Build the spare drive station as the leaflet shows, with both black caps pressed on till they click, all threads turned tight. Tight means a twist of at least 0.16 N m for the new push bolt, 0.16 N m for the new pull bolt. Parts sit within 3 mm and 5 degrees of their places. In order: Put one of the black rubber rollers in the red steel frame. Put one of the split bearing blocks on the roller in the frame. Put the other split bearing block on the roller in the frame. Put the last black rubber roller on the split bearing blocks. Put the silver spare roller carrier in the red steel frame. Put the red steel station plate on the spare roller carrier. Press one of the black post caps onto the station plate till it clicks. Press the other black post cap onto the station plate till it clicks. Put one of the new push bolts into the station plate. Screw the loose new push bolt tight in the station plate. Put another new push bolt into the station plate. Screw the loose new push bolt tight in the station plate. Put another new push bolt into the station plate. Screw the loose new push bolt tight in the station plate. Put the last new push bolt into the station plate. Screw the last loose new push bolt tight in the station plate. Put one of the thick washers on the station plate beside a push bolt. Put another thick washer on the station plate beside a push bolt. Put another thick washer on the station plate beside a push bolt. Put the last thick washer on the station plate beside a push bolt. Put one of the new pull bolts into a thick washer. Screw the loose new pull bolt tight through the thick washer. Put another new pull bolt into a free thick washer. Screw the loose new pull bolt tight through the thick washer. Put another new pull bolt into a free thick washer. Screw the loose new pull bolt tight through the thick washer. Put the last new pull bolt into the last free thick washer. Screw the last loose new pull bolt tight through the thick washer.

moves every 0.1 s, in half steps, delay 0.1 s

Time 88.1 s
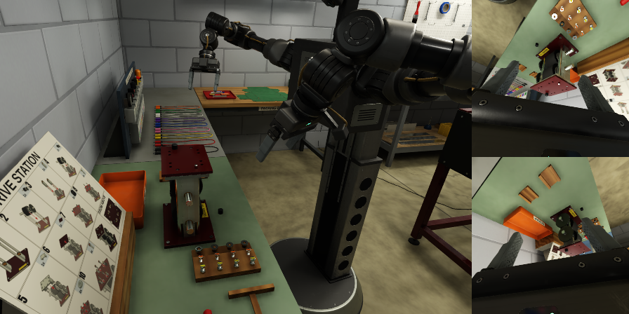C526 R467571561490588454597500478100e500518644 L522571407469588535426500433100e606515361

B500500462
B500500479
R500500496 L502500498
L504500496
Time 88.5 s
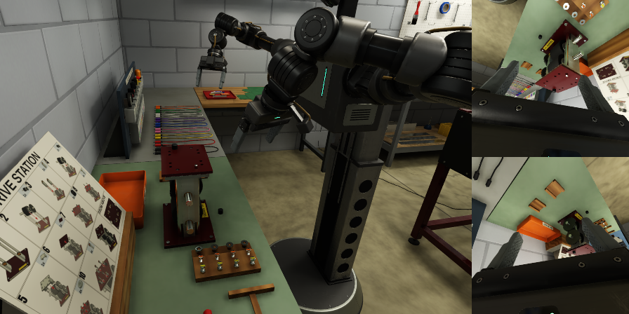C526 R472571574485588455595500468100e516518656 L511571415472588538420500440100e587515362

hold
hold
hold
L511500522500512500460
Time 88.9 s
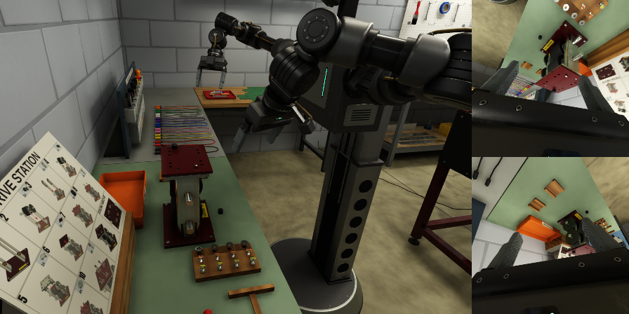C526 R472571573485588455595500469100e515518655 L512571414472588538420500440100e588515362

L525506543500526500460
L541522575500546500460
L551542596498560500460
L542568606490572498466
